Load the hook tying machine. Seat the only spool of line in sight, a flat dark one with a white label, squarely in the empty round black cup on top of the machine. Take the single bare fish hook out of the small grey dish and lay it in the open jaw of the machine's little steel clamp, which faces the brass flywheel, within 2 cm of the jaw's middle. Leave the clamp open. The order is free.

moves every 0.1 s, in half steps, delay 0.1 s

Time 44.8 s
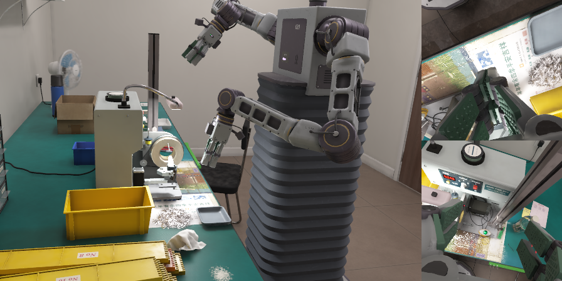C516 R483536649438577485478500597090e518481757 L506618587470595493518498402000e598579527

L484494531498472512500e424466480
L479498527498472512500e413460483
L462502526496472511500e407462502
L450502526496472511500e409468517
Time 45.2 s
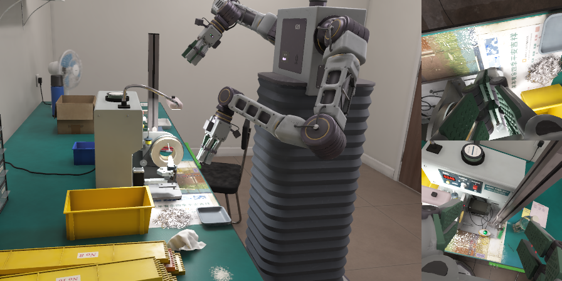C516 R483535649438577485478500597090e518481757 L501618594463591483539499408000e584574525

L446500517498480508500e423470518
L451502503499490504500e444474512
L464498495501496503500e463478503
L479496493e478482497
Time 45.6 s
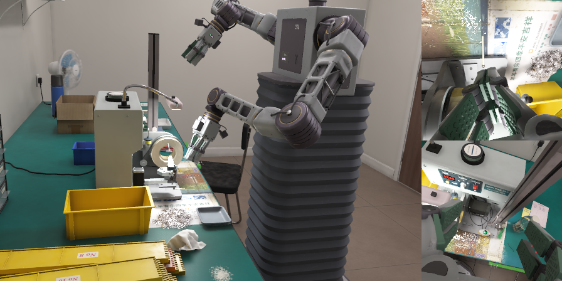C516 R483536649438577485478500597090e518481757 L490619598461588474553499415000e568568529

L492498493500500500500e488490498
hold
hold
hold
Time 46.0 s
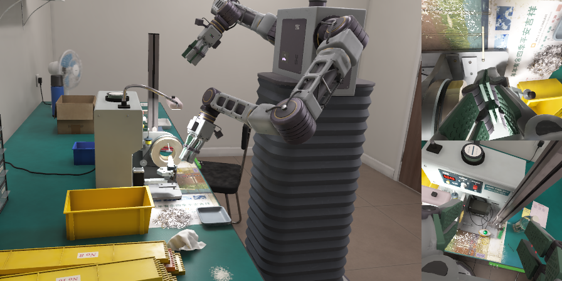C516 R484535649438577485478500597090e518481757 L486619597461588474553499415000e565565528

L495498496e492492498
L487498489e487482494
L478496483e481472488
L473496479502500501500e477468486
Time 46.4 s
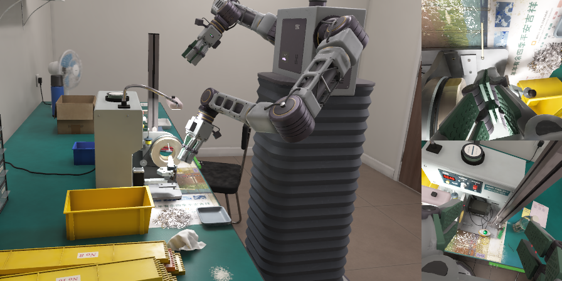C516 R483535649438577485478500597090e518481757 L484619595461588474553499416000e563563527

L474498481e481472488
L478500483e485478493
L487502489e490488497
L495508494
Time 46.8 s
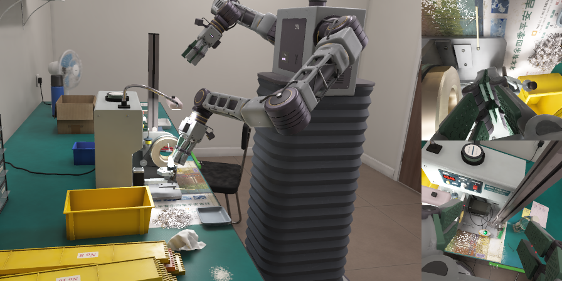C516 R483535649438577485478500597090e518480757 L478619592461588475554500416000e559557525

L497506495
L499504497
L499504497
L499504497
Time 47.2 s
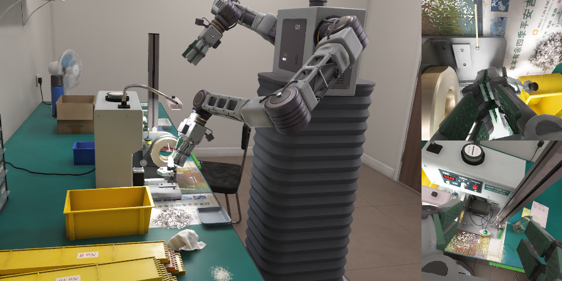C516 R484535649438577485478500597090e518481757 L478620591460588475554500416000e559557525

hold
hold
L500504500
hold
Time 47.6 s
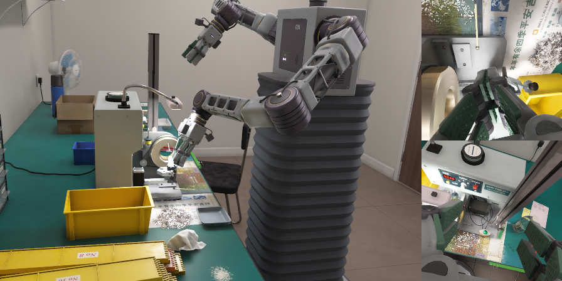C516 R484535649438577485478500597090e518481757 L478620591460588475554500416000e559557525

L501504503
hold
L499506502
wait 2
L497506501
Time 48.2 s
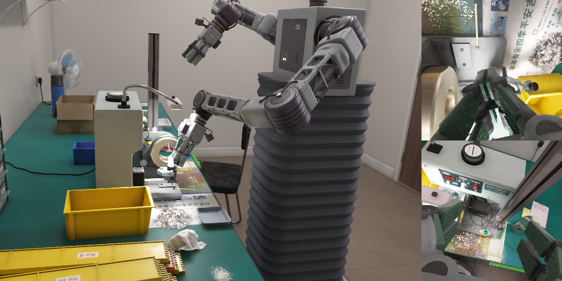C516 R484535649438577485478500597090e518481757 L478620591460588474554500416000e559557525

hold
hold
L499504502
L499502502
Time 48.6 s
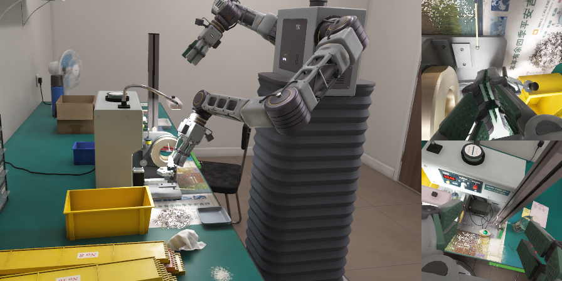C516 R484535649438577485478500597090e518481757 L478620591460588474554500416000e559557525

L500500500
L500500500501502498510
L499500502500502500503
L498498499
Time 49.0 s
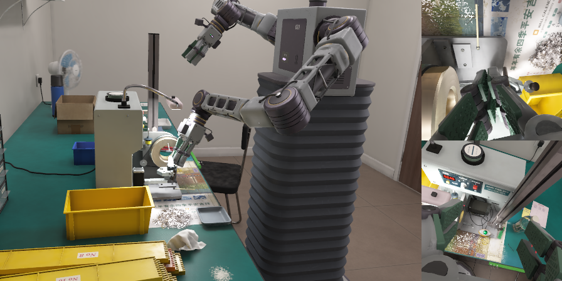C516 R483536649438577485478500597090e518481757 L478621592460588475553500415008e559557525

hold
L501496498
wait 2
L503494499
L503492499
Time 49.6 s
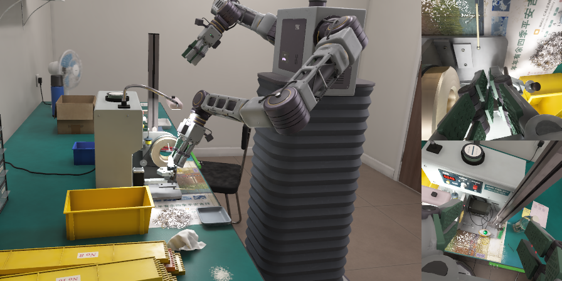C516 R483535649438577485478500597090e518481757 L477621592460588475553500415008e559557525

L506486500
L510480501
L524476503
L541478509
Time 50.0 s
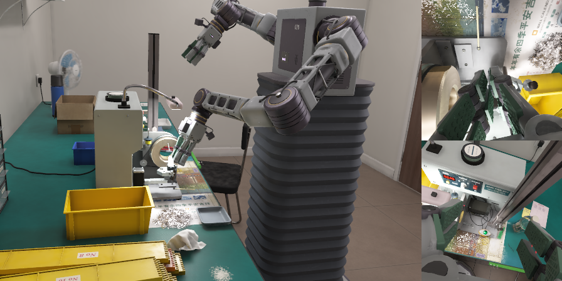C516 R483536649438577485478500597090e518481757 L479618592460588475553500415008e559557525

L557482512
L561482513499500502540
L556476516496504507540e498482487
L549468518491508516540e480460485
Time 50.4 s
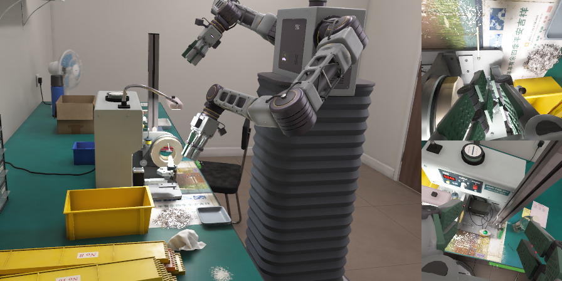C516 R484535649438577485478500597090e518481757 L491614595458587475553501415015e562557522

L540460519488512524537e468450490
L536458520486514525500e461448496
L530462518486512523500e450440505
L525468514490510520500e441428513
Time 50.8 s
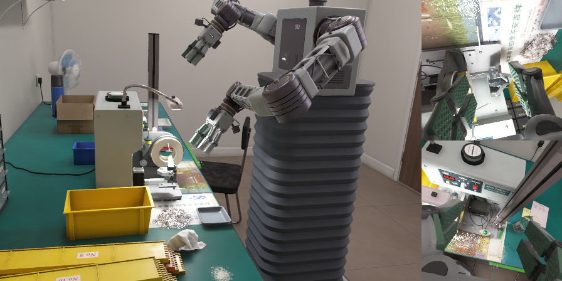C516 R483536649438577485478500597090e518481757 L499606599442576472544501410060e557548519

L515480507493506510500e457444511
L506490502497502503500e481474507
hold
hold
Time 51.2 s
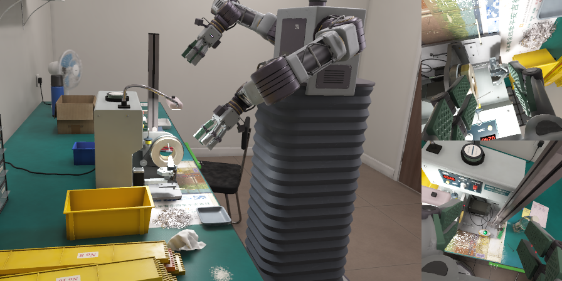C516 R483535649438577485478500597090e518480757 L501603601435570471541500409060e548537521

hold
L503498499
hold
hold
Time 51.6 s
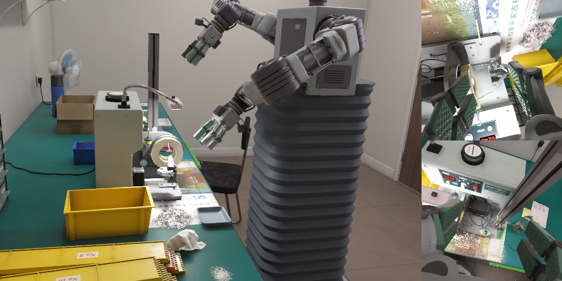C516 R484536649438577485478500597090e518480757 L501603601435571471541500409060e548537521

hold
hold
hold
hold
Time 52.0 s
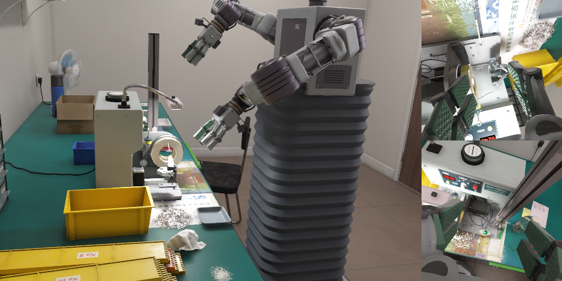C516 R483536649438577485478500597090e518480757 L501603601435571471541500409060e548537521

done
